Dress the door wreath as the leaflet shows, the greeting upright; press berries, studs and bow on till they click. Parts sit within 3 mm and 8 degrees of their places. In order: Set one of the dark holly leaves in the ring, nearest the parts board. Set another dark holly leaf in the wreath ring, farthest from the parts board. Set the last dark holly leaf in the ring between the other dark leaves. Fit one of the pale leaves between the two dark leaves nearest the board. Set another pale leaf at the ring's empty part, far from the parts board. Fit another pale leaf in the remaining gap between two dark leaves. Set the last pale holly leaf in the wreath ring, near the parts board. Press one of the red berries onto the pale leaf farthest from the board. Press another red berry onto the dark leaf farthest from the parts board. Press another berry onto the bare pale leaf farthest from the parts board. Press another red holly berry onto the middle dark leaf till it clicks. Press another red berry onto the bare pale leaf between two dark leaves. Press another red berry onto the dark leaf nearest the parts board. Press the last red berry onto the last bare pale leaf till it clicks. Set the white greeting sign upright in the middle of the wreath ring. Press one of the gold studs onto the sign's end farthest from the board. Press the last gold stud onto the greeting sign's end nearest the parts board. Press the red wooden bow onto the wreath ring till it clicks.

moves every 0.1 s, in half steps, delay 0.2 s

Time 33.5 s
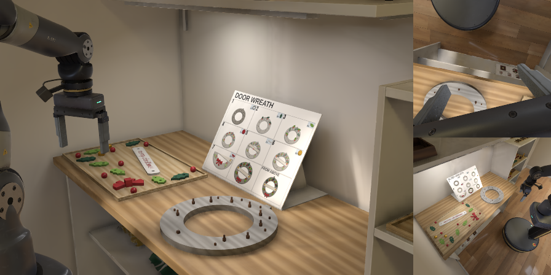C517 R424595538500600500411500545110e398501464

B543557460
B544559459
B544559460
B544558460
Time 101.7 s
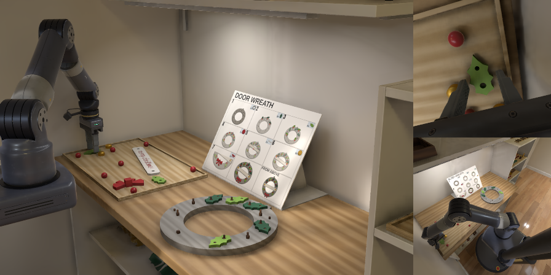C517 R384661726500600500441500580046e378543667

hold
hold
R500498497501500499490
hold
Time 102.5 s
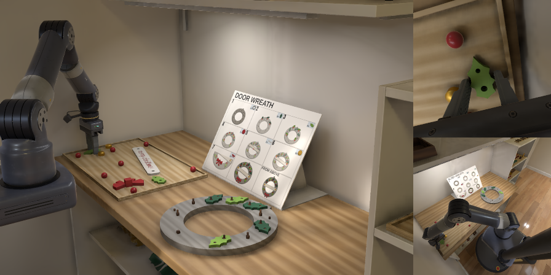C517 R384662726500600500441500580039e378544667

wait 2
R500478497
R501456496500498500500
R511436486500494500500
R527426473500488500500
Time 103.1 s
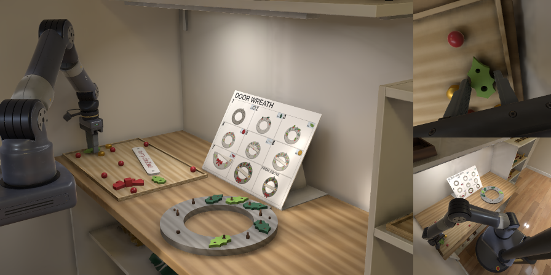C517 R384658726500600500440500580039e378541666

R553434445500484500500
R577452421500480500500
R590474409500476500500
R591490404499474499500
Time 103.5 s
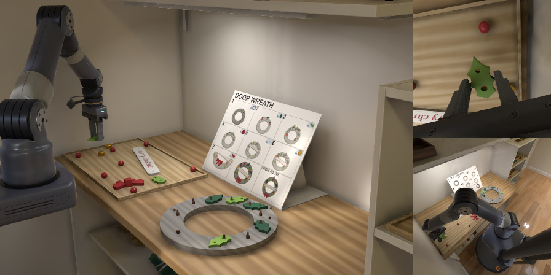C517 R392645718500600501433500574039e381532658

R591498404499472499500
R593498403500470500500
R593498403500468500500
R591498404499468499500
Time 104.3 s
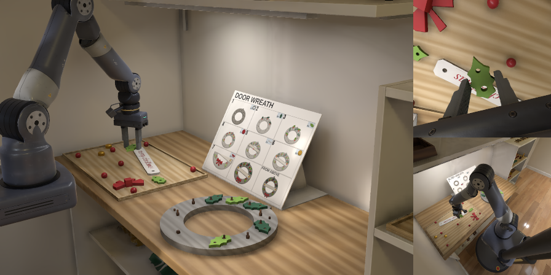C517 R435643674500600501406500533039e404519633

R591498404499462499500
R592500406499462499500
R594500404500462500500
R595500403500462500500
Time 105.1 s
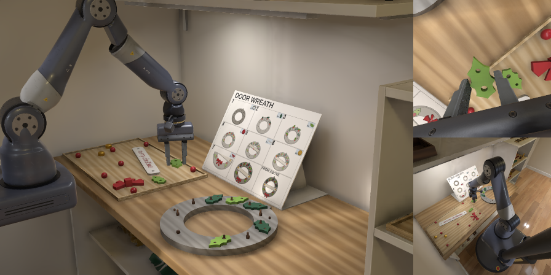C517 R475643632499600500402500478039e425522612

R595500403499466499500
R594500404500468500500
R593500403500468500500
R591500404500470497500
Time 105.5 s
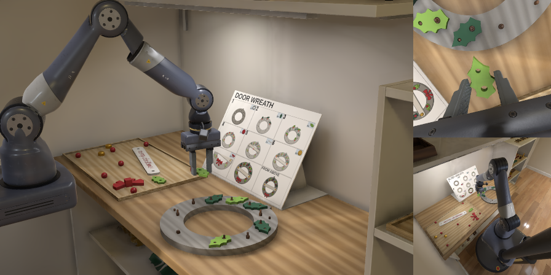C517 R496643611499600500411499454039e435529601

R591500404500474497500
R590500409499476499500
R584504414499478499500
R573510423499482499500
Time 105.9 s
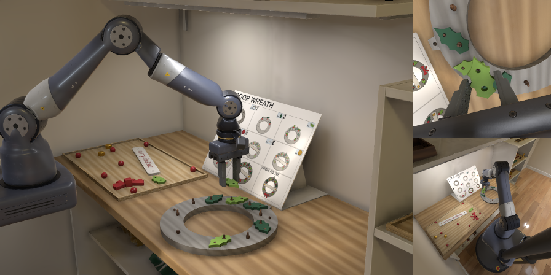C517 R513643593500600500421500438039e443536593

R560514435500488500500
R550518448500492500490
R536522462
R521524476500498497500
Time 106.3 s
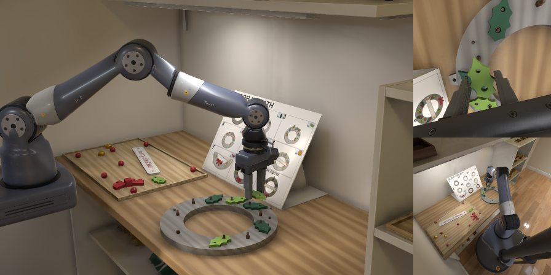C517 R529646577499600500429500429039e452551584

R510520487
R503514494
R500510497
R500506500
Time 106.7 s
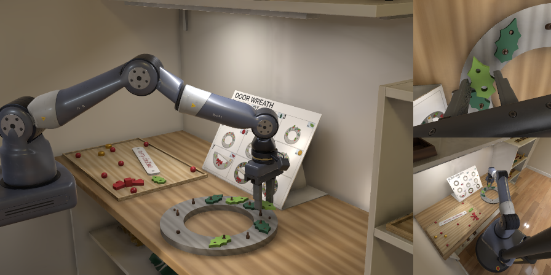C517 R534651572500600500430500428039e456561581

hold
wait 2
R497498500
hold
R496502501
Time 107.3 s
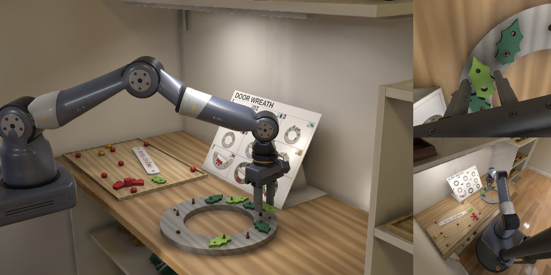C517 R534652572500600500430500428039e456562581

R494506503
R497508503
R499508501
R497508500
R497508500
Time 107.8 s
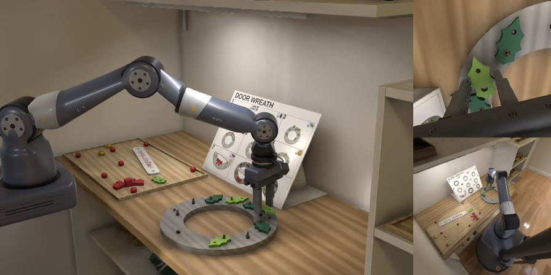C517 R534654573500600500430500428039e456563581

R497508500
R497508500
R497508500
R499508499
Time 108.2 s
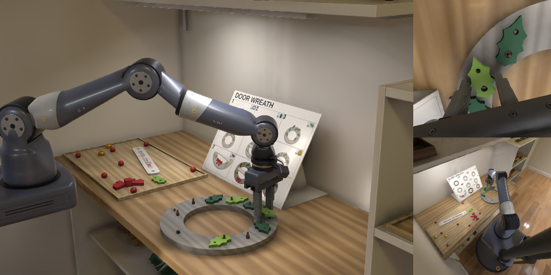C517 R534656573500600500430500428039e457564581

R497508500
R497506500
hold
hold
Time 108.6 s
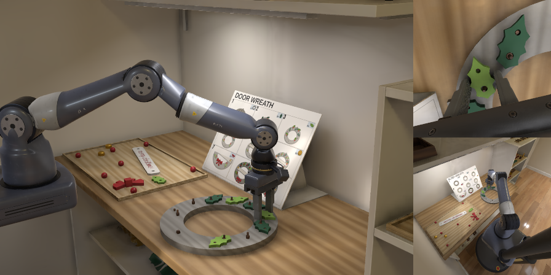C517 R533658572500600500430500428039e457565581

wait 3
R497498503
hold
hold
R496500501500500500510
R496500501500500500507
hold
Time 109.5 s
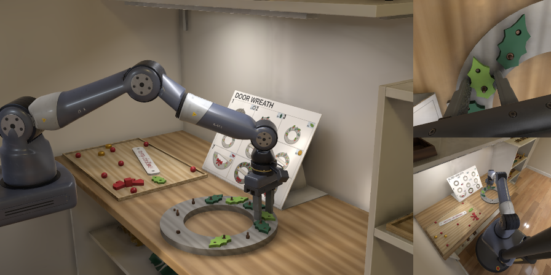C517 R533658573500600500430500428039e457565581

R499498501
hold
hold
hold
R500480500
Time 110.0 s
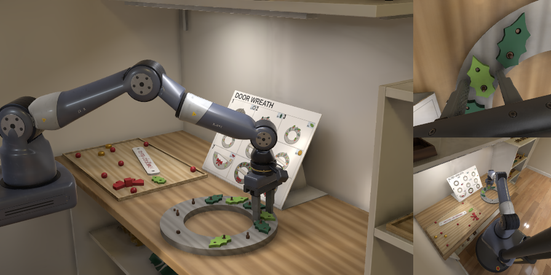C517 R533659573500600500430500428046e457565581

R497460503
R484442513
R467438530500502500507
R443448553
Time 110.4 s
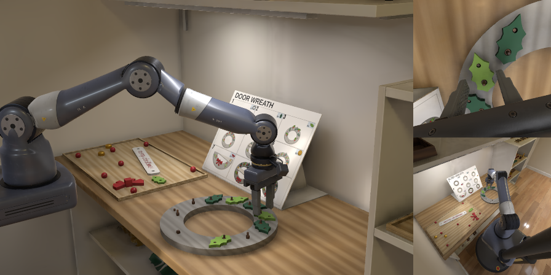C517 R532651574500600500430500428046e455559582

R420468576500502500500
R409484584500504500500
R408492586501506501500
R406496587500506503500
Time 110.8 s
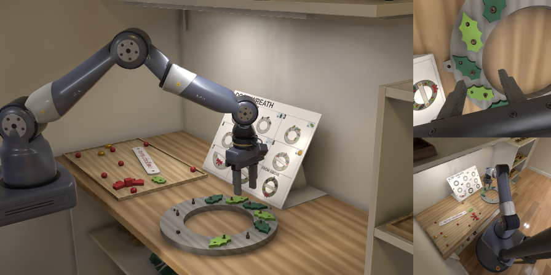C517 R519644586501600500429500430053e448545587

R409498587499506501500
R409498587500506500500
R408498586501504501500
R408498586501504501500
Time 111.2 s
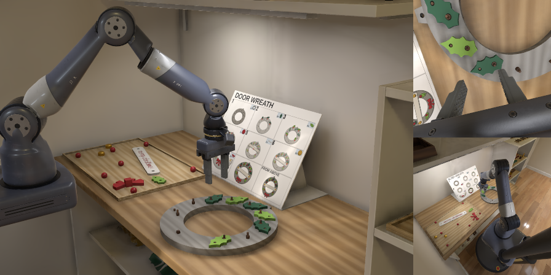C517 R497644608501600499425500433053e436529599

R409498584501506501500
R409500587500506500500
R410502586500504500500
R417504579501504501500
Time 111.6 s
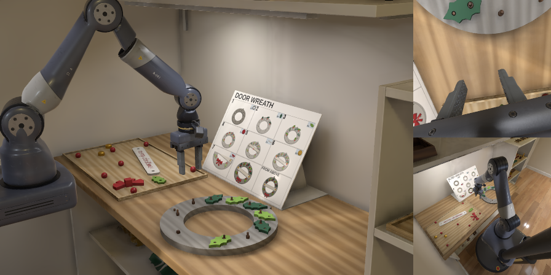C517 R479644624500600500423500436053e428523607

R425508569501504501500
R436512558
R450516546
R464522532
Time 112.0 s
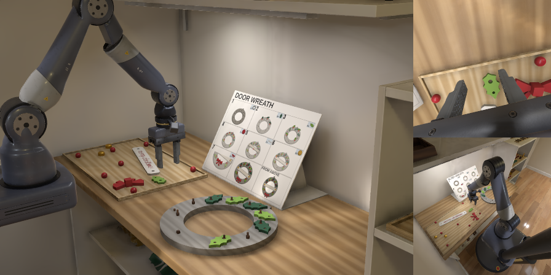C517 R462645641500600499421500438053e419520616

R476524521501502501500
R487520510
R494516503
R497510500
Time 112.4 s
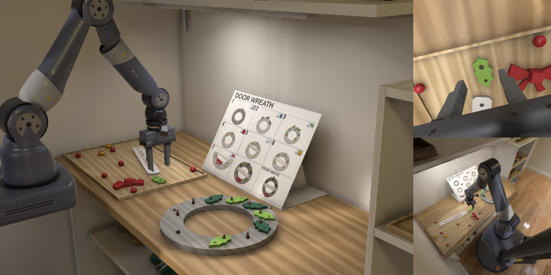C517 R455650648500600500421500439053e418521622

R500506500
R500502500
hold
hold
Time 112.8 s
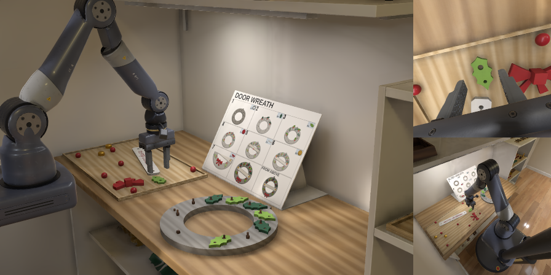C517 R455653648500600500421500439053e419522624

hold
hold
R500500497
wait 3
R499516499
R499532499
R499538499
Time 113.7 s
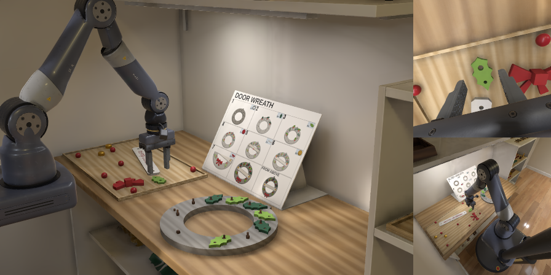C517 R455653648500600500421500439053e419523624

R499536499
R499526499
R499514499
hold
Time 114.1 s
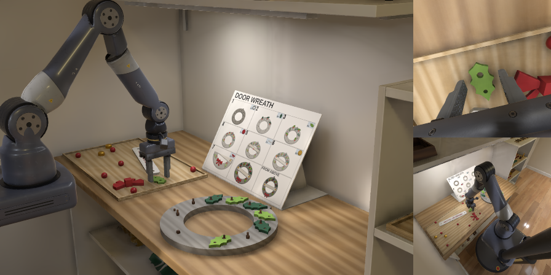C517 R455661648499600500421500439053e424527627

hold
R500500500500500500483
hold
hold
hold
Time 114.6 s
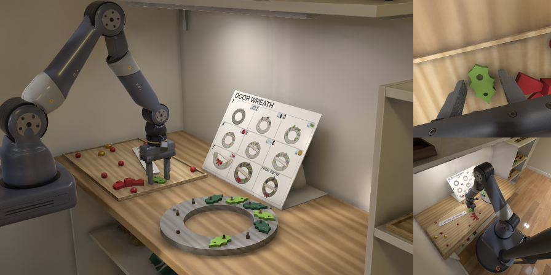C517 R455662648500600500421500439048e425529627

hold
hold
R499478499500500500495
R500456494
R504436482501504499500
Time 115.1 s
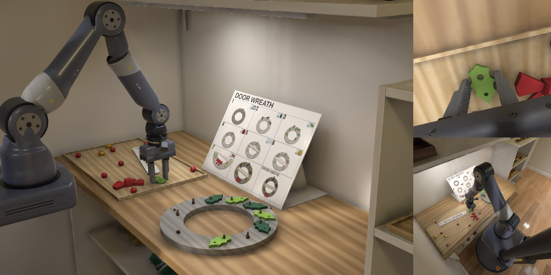C517 R455662648499600500421499439039e424528627

R510426462500508500500
R520434424500512500500
R529454390500514500500
R535474373500516500500
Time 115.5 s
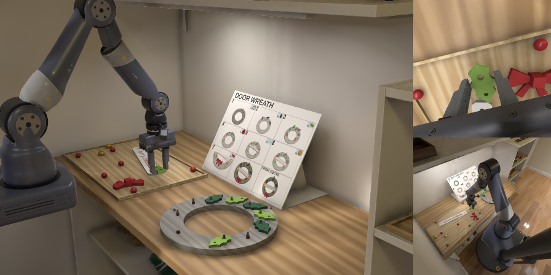C517 R456648642500600500419500442039e417518617

R536490369499518499500
R535500367497518500500
R533502369497516500500
R532506379499514499500
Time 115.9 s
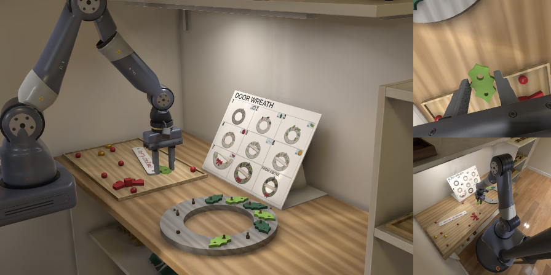C517 R463644619500600501413501451039e418516605

R529510390500514500500
R525516408499510501500
R520520427497506500490
R514524446499504499500
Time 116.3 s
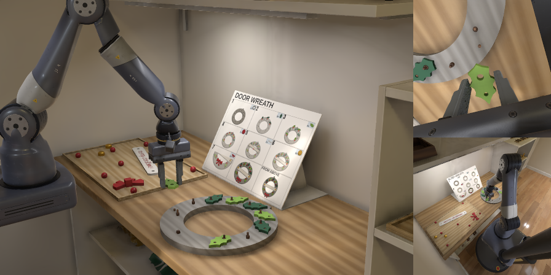C517 R470645593500600501408500462039e423517591

R507524465499504499500
R503522480
R503518492
R500512497
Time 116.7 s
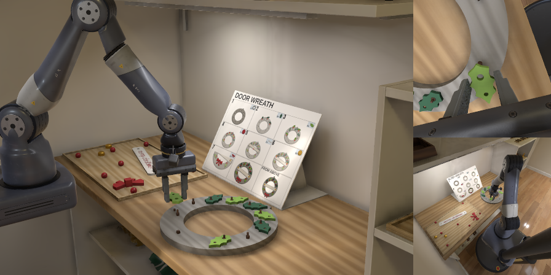C517 R473650580500600500406500466039e428522584

R500506500
hold
hold
hold
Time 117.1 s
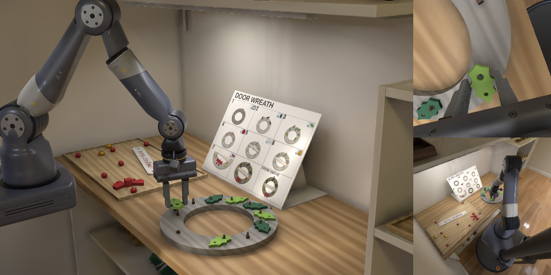C517 R473652579500600500406500466039e430523584

R499502501
R497506503
R497510503
R499510501
R499508501
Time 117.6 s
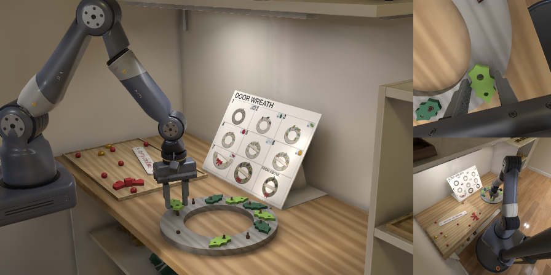C517 R473653580500600500406500466039e430523584

R499508501
R499508499
R499508499
R500508500
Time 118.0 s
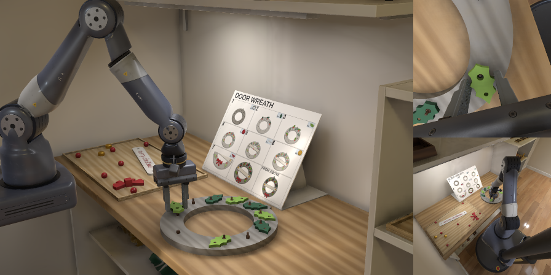C517 R473656580500600500406500466039e432524584

R499510501
R497510500
R499508499
R500506500
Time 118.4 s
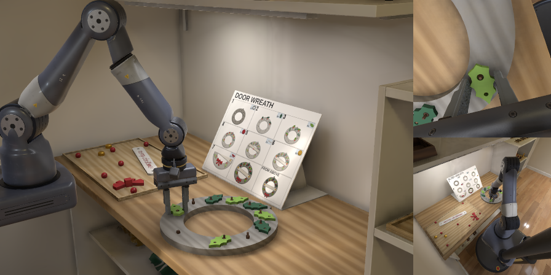C517 R473658580500600500406500466039e433526584

hold
hold
hold
R499498499500500500510
R499498499500500500507
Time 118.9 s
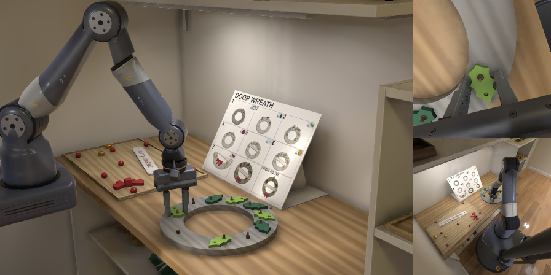C517 R473659580500600500406500466039e434527584

hold
hold
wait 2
R499480501
R497458503
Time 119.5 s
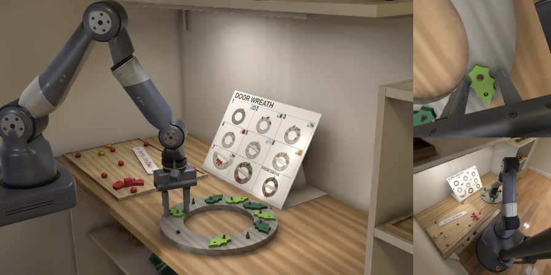C517 R473659580500600500406500466046e434527584

R484442518500496500500
R469438539500492500487
R444452569500488500500
R424472591501486501500
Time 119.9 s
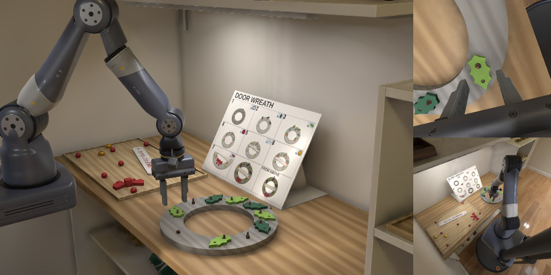C517 R470648584500600500407500463040e425519587

R416486606501482501500
R417496604500482500500
R422502597500484500500
R429508587501484501500
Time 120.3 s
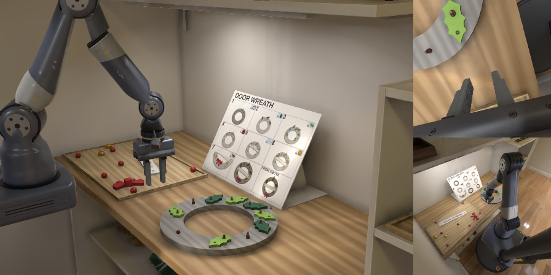C517 R453644605500600499412500452033e414512598

R440514573503488500500
R452518559503492500500
R466522542501494501500
R479526527
